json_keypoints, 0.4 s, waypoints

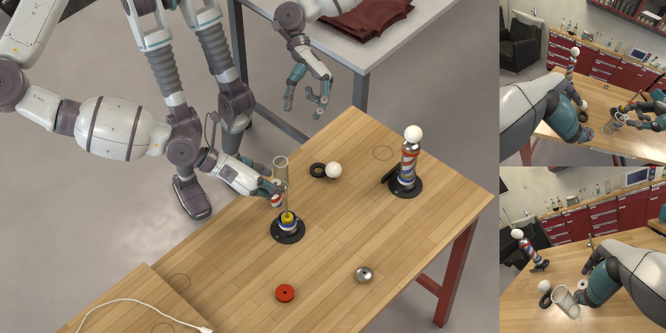R 652 -98 101, 0 73 -68, 100 0 0, 25, tips 21 26 153, 22 89 155, 8 54 93. L 520 81 144, 43 -64 -64, -83 -56 0, 39, tips 22 -17 154, 21 -98 155, 9 -54 93. Base. Camera 1676 -664 1565, -57 28 -77, 51 86 -6
{"right": {"points": [652.0, -185.7, 183.4, 629.6, -98.2, 101.3, 674.7, -98.1, 101.4], "thumb": [21.2, 26.5, 153.0], "index": [22.5, 89.4, 154.5], "middle": [8.3, 54.4, 92.9]}, "left": {"points": [468.7, 157.7, 221.0, 495.5, 65.0, 144.0, 544.1, 97.6, 143.9], "thumb": [21.7, -17.3, 153.6], "index": [21.3, -98.1, 154.8], "middle": [8.6, -54.3, 92.5]}, "base": [0.0, 0.0, 0.000]}

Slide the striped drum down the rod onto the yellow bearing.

{"right": {"points": [651.4, -186.0, 162.1, 632.5, -98.5, 80.0, 670.8, -98.5, 80.1], "thumb": [21.3, 31.5, 153.0], "index": [22.5, 85.4, 154.6], "middle": [8.2, 54.8, 93.1]}, "left": {"points": [468.8, 157.9, 221.2, 495.6, 65.1, 144.1, 544.2, 97.7, 144.1], "thumb": [22.0, -16.6, 153.6], "index": [21.3, -98.3, 154.8], "middle": [8.6, -54.8, 92.1]}, "base": [0.1, 0.0, 0.000]}
